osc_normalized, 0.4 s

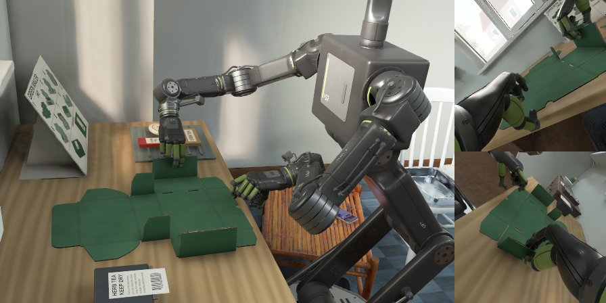R 492 -184 58, 0 7 -100, -4 100 7, 9, tips 15 33 124, 24 57 126, 6 56 125, -10 40 66, -22 39 59. L 343 30 30, 54 4 -84, -84 -5 -55, 29, tips 16 -17 107, 16 -77 108, 6 -44 74, -10 -40 66, -22 -39 60. Base. Camera 699 1161 739, -24 -87 -42, -97 23 7

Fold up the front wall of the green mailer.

[0.000, 0.000, 0.000, 0.000, 0.000, 0.000, 1.00, 0.003, 0.034, 0.001, 0.000, -0.024, 0.001, 0.000, -0.026, 0.001, 0.000, 0.000, 0.000, 0.000, 0.000, 0.000, 0.000, 0.000, 0.000, 0.000, 0.000, 0.000, 0.40, 0.000, 0.000, 0.000, 0.000, 0.000, 0.000, 0.000, 0.000, 0.000, 0.000, 0.000, 0.000, 0.000, 0.000, 0.000, 0.000, 0.000, 0.000]
